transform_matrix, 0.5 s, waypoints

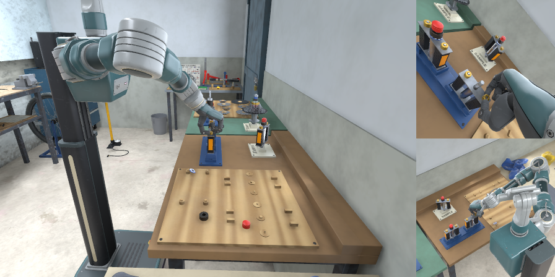R 456 -28 103, 0 -1 -100, 92 38 -1, 1, tips 17 35 105, 19 58 108, 6 44 72, -10 40 64, -21 39 58. Base. Camera 498 -869 440, -6 92 -38, 100 7 1
matrix: -0.385 0.923 -0.004 0.456 0.923 0.384 -0.008 -0.028 -0.006 -0.007 -1.000 0.103; gripper: 0.001; thumb: 0.017 0.035 0.105; index: 0.019 0.058 0.108; middle: 0.006 0.044 0.072; ring: -0.010 0.040 0.064; little: -0.021 0.039 0.058
base: 0.000 0.000 0.000

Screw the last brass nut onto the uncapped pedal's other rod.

matrix: 0.673 0.740 -0.004 0.453 0.740 -0.673 -0.006 -0.027 -0.007 0.001 -1.000 0.105; gripper: 0.000; thumb: 0.018 0.046 0.100; index: 0.021 0.047 0.102; middle: 0.006 0.044 0.066; ring: -0.010 0.040 0.059; little: -0.021 0.039 0.054
